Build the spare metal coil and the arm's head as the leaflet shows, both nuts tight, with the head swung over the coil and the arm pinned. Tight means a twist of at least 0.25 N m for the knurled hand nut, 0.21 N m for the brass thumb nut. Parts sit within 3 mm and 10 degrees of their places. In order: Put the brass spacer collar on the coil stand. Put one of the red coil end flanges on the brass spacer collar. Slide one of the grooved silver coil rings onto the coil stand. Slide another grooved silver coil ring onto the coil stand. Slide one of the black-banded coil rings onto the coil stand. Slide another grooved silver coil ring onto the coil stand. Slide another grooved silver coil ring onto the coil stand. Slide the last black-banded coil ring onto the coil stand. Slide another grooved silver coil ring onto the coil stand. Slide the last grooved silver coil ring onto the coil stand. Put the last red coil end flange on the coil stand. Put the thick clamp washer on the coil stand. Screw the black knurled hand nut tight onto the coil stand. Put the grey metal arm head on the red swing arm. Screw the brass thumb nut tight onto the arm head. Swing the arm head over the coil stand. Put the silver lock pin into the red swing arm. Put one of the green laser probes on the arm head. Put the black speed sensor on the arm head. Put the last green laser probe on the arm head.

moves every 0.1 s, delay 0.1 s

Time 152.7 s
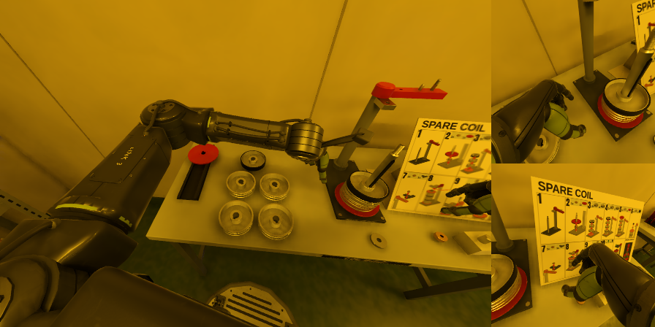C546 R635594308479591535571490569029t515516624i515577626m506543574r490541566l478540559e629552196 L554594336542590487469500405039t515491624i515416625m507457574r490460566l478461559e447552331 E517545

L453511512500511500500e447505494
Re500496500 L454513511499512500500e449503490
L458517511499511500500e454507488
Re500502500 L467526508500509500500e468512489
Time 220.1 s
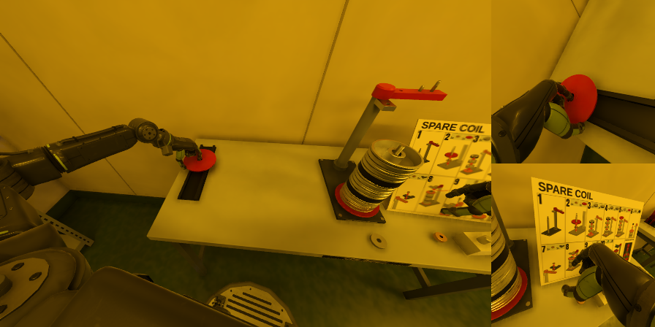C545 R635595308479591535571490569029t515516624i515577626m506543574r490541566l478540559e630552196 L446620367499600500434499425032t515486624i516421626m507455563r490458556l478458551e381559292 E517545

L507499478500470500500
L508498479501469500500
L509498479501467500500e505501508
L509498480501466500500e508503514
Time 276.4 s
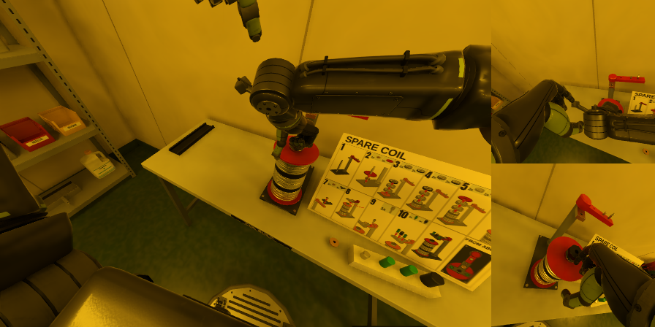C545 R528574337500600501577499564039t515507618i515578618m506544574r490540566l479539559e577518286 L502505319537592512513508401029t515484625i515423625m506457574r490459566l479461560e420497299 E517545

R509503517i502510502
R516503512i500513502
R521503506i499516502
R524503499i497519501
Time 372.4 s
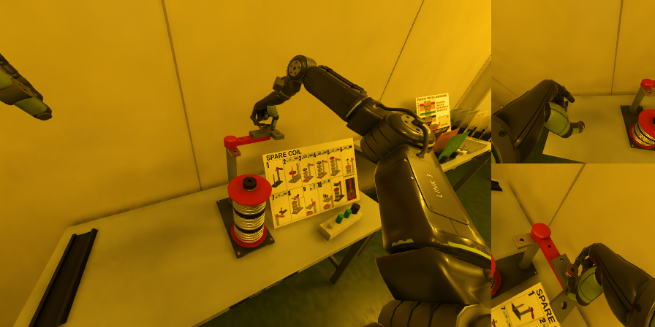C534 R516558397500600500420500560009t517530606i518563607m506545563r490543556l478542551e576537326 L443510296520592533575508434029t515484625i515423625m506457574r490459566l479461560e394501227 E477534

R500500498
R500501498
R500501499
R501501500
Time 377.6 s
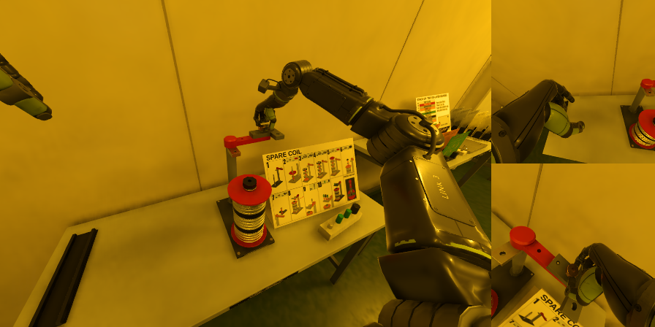C534 R517561398498600498456501590009t517530606i518563607m506545563r490543556l478542551e579536324 L443510296520592533575508434029t515484625i515423625m506457574r490459566l479461560e394501227 E477534

R500500496500534500500
R500500497500533499500
R499500497500527499500
R499499497500520499500
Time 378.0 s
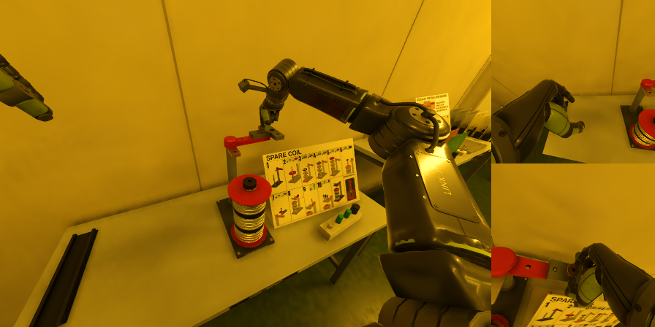C534 R518561397497600500502500600009t517530606i518563607m506545563r490543556l478542551e576532324 L443510297520592533575508434029t515484625i515423625m506457574r490459566l479461560e394501227 E477534

R499499498500511499500
hold
hold
R499500499500500500500t502503499i501495498
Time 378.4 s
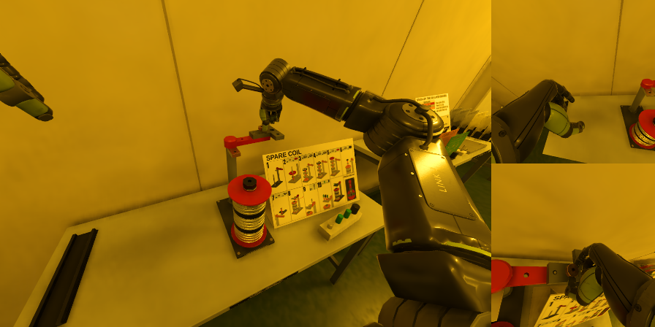C534 R517561397498600500512500599009t517530606i518563607m506545563r490543556l478542551e574531325 L443510297520592533575508434029t515484625i515423625m506457574r490459566l479461560e394501227 E477534

Rt500501499i500498499
Rt500499500i500501500
Rt500497500i500503500
Rt499494500i499504500
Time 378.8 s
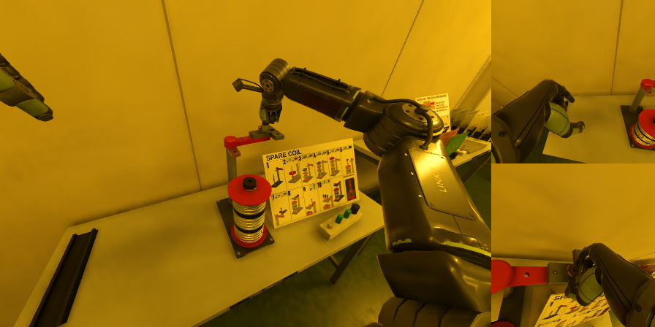C534 R517561397498600500512500599011t516529606i518565607m506545563r490543556l478542551e574531325 L443510297520592533575508434029t515484625i515423625m506457574r490459566l479461560e394501227 E477534

R500499499t500491502i499508500m500499505r500500503l500499501
Rt500492501m500498507r500499504l500498505
Rt501496500m500499509r500498507l500499504
Rt501500499i500501500m500500506r500499504l500499503
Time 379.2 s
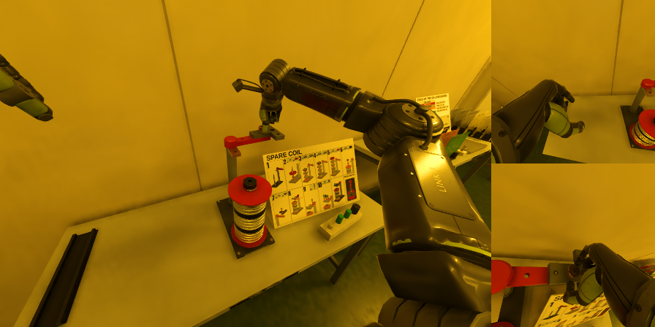C534 R517561396498600500512500599023t516520607i517573607m506543570r490541560l478540555e574531324 L443510296520592533575508434029t515484625i515423625m506457574r490459566l479461560e394501227 E477534

Rm500501504r499501503l500500502
R499498499500498500500t500501500r500500502
R497497499500490499500r500500502l501500502
R495497499500480497500m500500501
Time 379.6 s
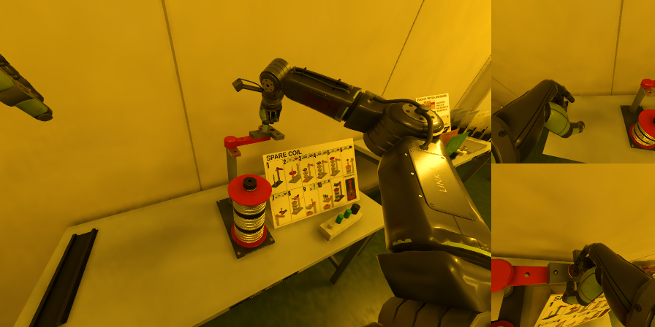C534 R517561397498600500505500600022t517521606i517573607m506544573r490541564l478540557e575531324 L443510296520592533575508434029t515484625i515423625m506457574r490459566l479461560e394501227 E477534

R496498499501469498500r500500502l500500502e510506498
R498498499501459500500r500499501l500500502e514511498
R501498500500455500500r500499501
R501498500500455501500
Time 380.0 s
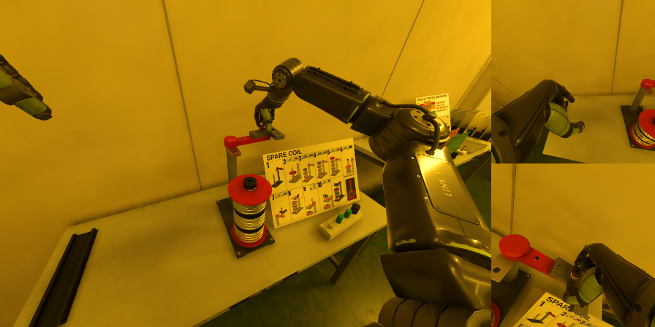C534 R516560397501600500450501587022t517521606i517573607m506544574r490540566l478540559e578535324 L443510296520592533575508434029t515484625i515423625m506457574r490459566l479461560e394501227 E477534

R500498500500455501500
R499498500501456500500
R498499499501463500500
R498499499501474500500
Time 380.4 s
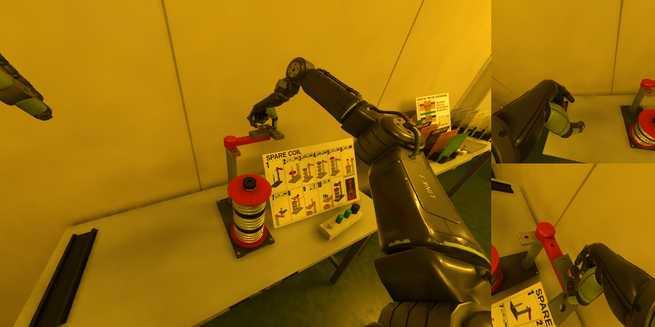C534 R516560397500600500409500540022t517521606i517573607m506544574r490540566l478540559e570539328 L443510296520592533575508434029t515484625i515423625m506457574r490459566l479461560e394501227 E477534

R494498503501486500500
R490498506
R490499500
R491499492e506498499
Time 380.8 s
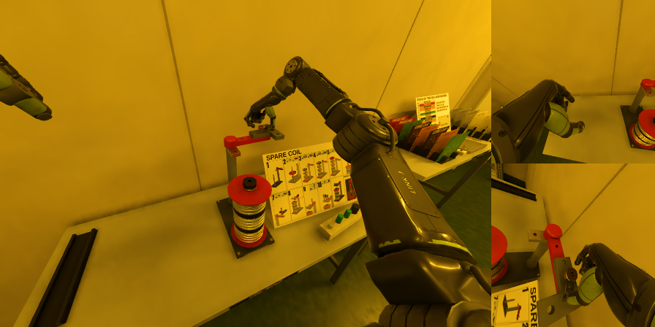C534 R513560399500600500404500529024t516520607i517573607m506544574r490540566l478540559e562538330 L443510296520592533575508434029t515484625i515423625m506457574r490459566l479461560e394501227 E477534

R489499490
R485499492t502502499
R482499496t501503498
R481499500t499505498
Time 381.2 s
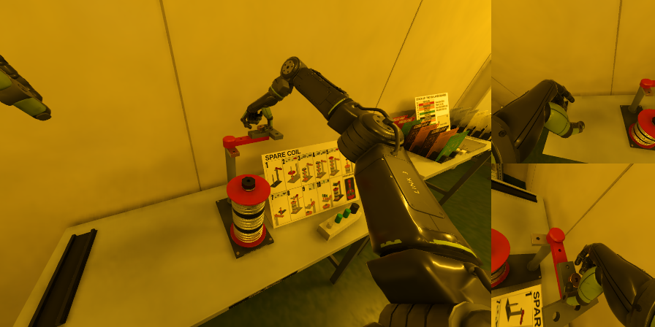C534 R509560396500600500404500529025t520518607i517573607m506544574r490540566l478540559e563538330 L443510296520592533575508434029t515484625i515423625m506457574r490459566l479461560e393501227 E477534

R483499504
R487500503t496505498
R492500493t495505498
R500501484t494505499
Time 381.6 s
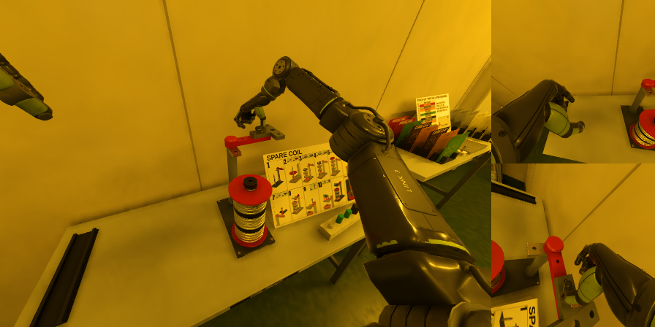C534 R504560395500600500404500529022t518521605i517573607m506544574r490540566l478540559e562538330 L443510297520592533575508434029t515484625i515423625m506457574r490459566l479461560e395501227 E477534

R520501485
R537499493t499499501
R533498510t501497501
R518498524
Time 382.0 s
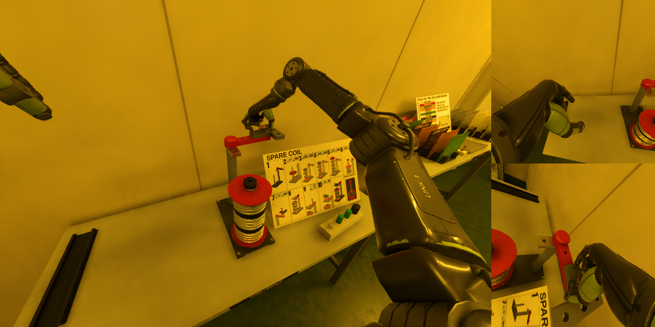C534 R515560394500600501404499529020t515523606i517573607m506544574r490540566l478540559e571540328 L443510296520592533575508434029t515484625i515423625m506457574r490459566l479461560e394501227 E477534

R503499523
R490499510
R485498497
R490498490
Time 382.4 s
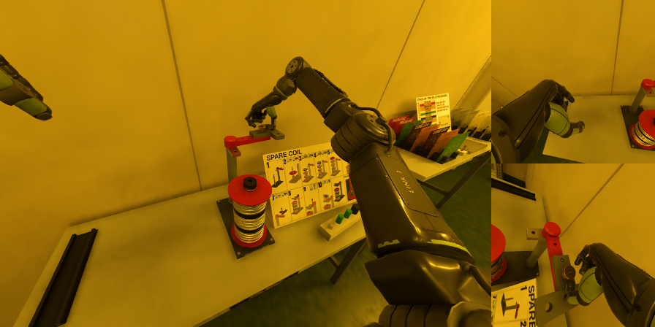C534 R514560399500600500404500529023t515521606i517573607m506544574r490540566l478540559e562538329 L443510296520592533575508434029t515484625i515423625m506457574r490459566l479461560e395501227 E477534

R492498488t502501500e510499498
R488498489
R483498492t504502500
R480498497
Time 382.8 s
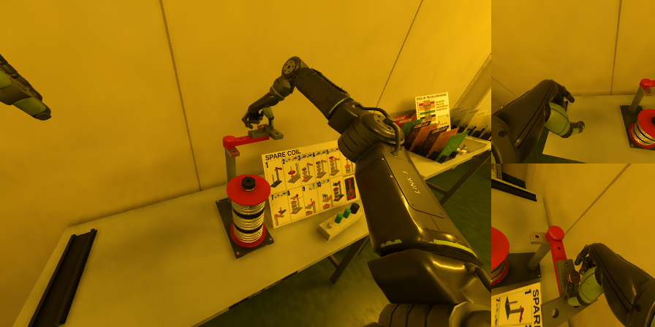C534 R510560396500600500404500529025t517518608i517573607m506544574r490540566l478540559e564538329 L443510296520592533575508434029t515484625i515423625m506457574r490459566l479461560e393501227 E477534

R480499501t501505498
R482500503t497506498
R488500499
R494500489t496505498
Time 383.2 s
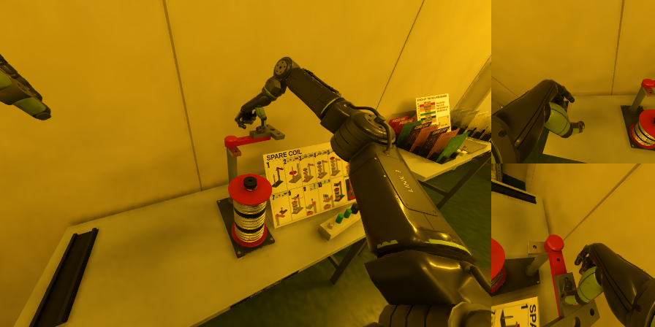C534 R504560396500600500404500529023t520520606i517573607m506544574r490540566l478540559e562537330 L443510297520592533575508434029t515484625i515423625m506457574r490459566l479461560e395501227 E477534

R507500484t496505498
R528499487t497502499
R537498499t499498501
R527498516
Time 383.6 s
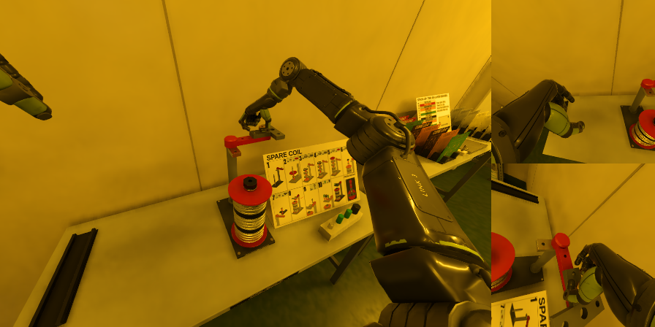C534 R513560392500600501404500529019t516524605i517573607m506544574r490540566l478540559e572539328 L444510296520592533575508434029t515484625i515423625m506457574r490459566l479461560e394501227 E477534

R513499527
R504500520
hold
Rt500499500
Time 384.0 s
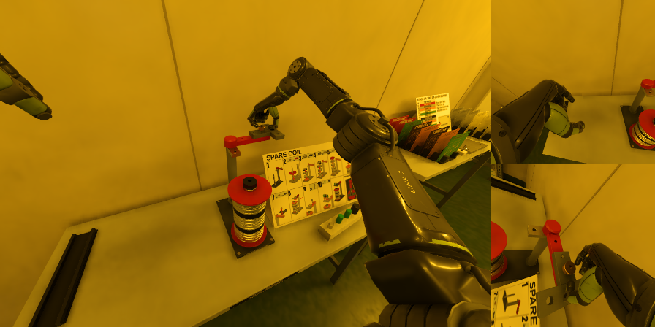C534 R517561400500600500404500529021t516522606i517573607m506544574r490540566l478540559e563538329 L443510296520592533575508434029t515484625i515423625m506457574r490459566l479461560e395501227 E477534

hold
hold
hold
hold
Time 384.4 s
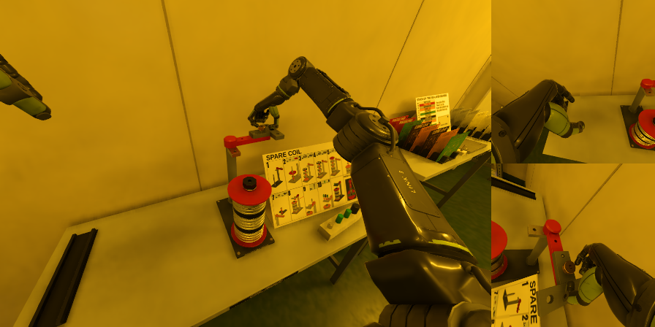C534 R517560400500600500404500529022t516521606i517573607m506544574r490540566l478540559e562538330 L443510296520592533575508434029t515484625i515423625m506457574r490459566l479461560e394501227 E477534

R498499499
R499499499
hold
hold
hold
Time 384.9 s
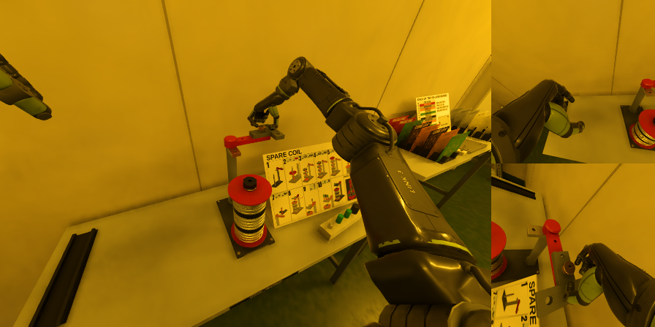C534 R517560400500600500404500529022t516521606i517573607m506544574r490540566l478540559e562538330 L443510296520592533575508434029t515484625i515423625m506457574r490459566l479461560e394501227 E477534

R492498497
R484498495
R486499491
R491499489e511500498
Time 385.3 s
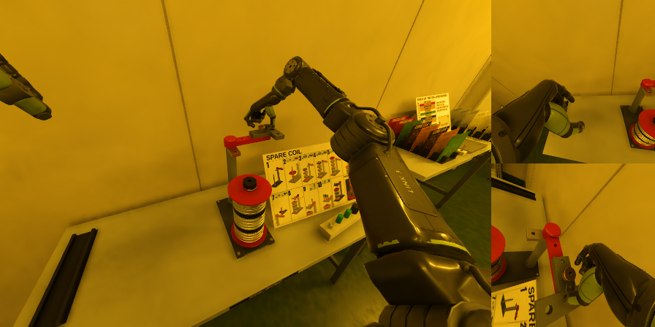C534 R513560399500600501404500529023t514520606i517573607m506544574r490540566l478540559e562538330 L443510296520592533575508434029t515484625i515423625m506457574r490459566l479461560e394501227 E477534

R489499489
R485498491t504502500
R481498495
R479499499t503504499
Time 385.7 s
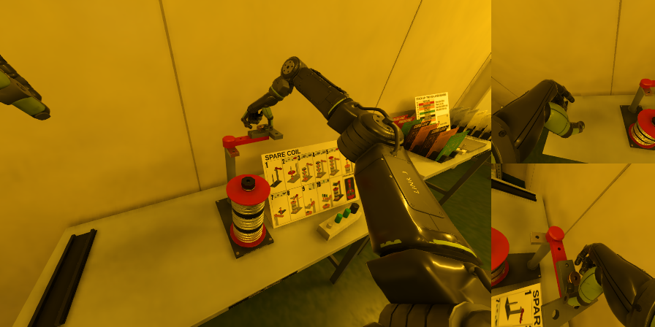C534 R509560396500600500404500529026t519517608i517573607m506544574r490540566l478540559e562538330 L443510296520592533575508434029t515484625i515423625m506457574r490459566l479461560e393501227 E477534

R480499502t499506498
R485500503t496506498
R492500494t496506498
R500500484t495506498
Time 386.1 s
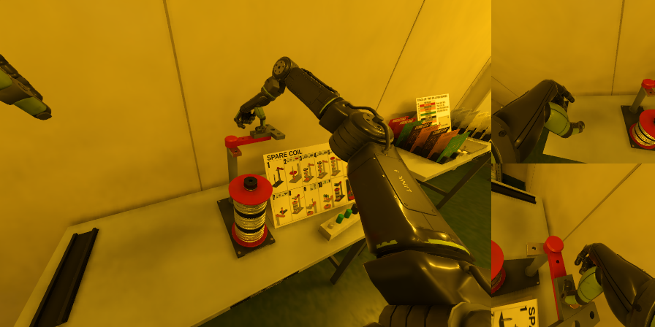C534 R504560395500600501404500529022t519521606i517573607m506544574r490540566l478540559e562538330 L443510297520592533575508434029t515484625i515423625m506457574r490459566l479461560e395501227 E477534

R521500485t496504499
R538499493t499499501
R533498509t500497501
R518498524
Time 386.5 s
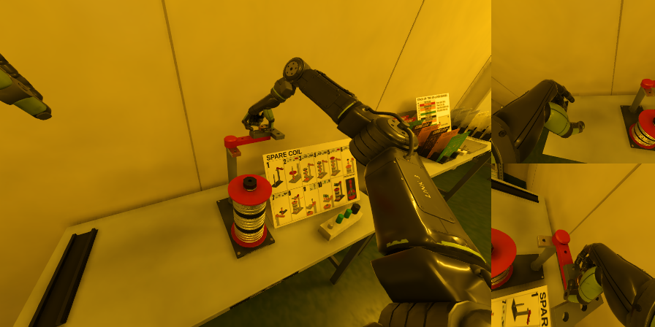C534 R515560394500600501404499529020t516524606i517573607m506544574r490540566l478540559e571539328 L444510296520592533575508434029t515484625i515423625m506457574r490459566l479461560e394501227 E477534

R503499524
R490499510
R485498497
R490498489e509499499
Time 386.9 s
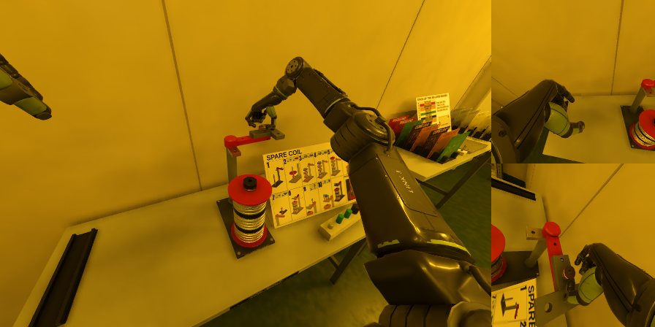C534 R514560399500600500404500529022t515521606i517573607m506544574r490540566l478540559e562538330 L443510296520592533575508434029t515484625i515423625m506457574r490459566l479461560e395501227 E477534

R491498487t501500500
R487498489t503500500
R483499493
R480499497t504503499
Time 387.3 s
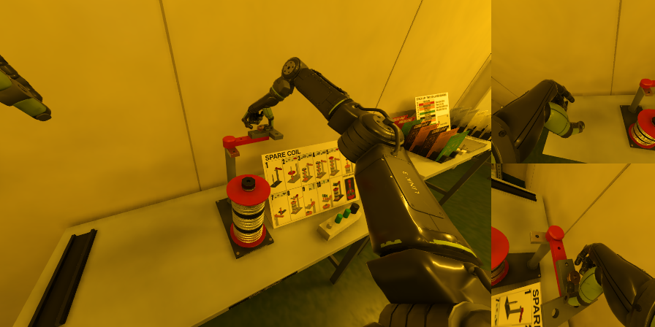C534 R510561396500600500404500529026t517518608i517573607m506544574r490540566l478540559e564538329 L443510296520592533575508434029t515484625i515423625m506457574r490459566l479461560e393501227 E477534

R479499500
R481500503t497506498
R488500500t496505498
R494500489t495505498
